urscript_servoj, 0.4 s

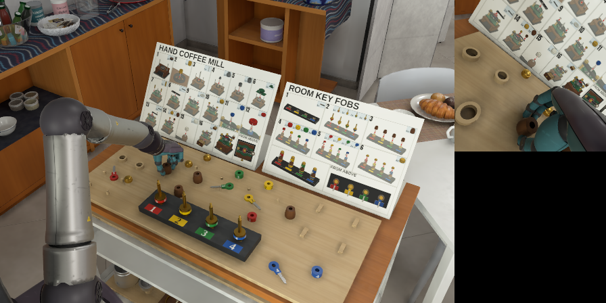R joints -46 38 -15 92 -17 17 40, 563 318 848, 0 0 -100, 98 22 0, 26, tips 15 22 124, 24 64 126, 7 62 126, -10 41 66, -21 39 59. Torso joints 585. Base. Camera -104 -610 1783, 56 55 -61, 69 -72 -1
servoj([-0.8075, 0.6660, -0.2677, 1.6110, -0.3045, 0.2974, 0.6896])
rq_move(185)
set_thumb([0.015, 0.022, 0.124])
set_index([0.024, 0.064, 0.126])
set_middle([0.007, 0.062, 0.126])
set_ring([-0.010, 0.041, 0.066])
set_little([-0.021, 0.039, 0.059])
set_torso([0.585])
set_base([0.000, 0.000, 0.0000])

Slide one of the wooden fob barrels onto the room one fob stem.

servoj([-0.8053, 0.6600, -0.2645, 1.6082, -0.3038, 0.3061, 0.6858])
rq_move(234)
set_thumb([0.016, 0.039, 0.121])
set_index([0.023, 0.055, 0.123])
set_middle([0.006, 0.057, 0.123])
set_ring([-0.010, 0.041, 0.062])
set_little([-0.020, 0.040, 0.055])
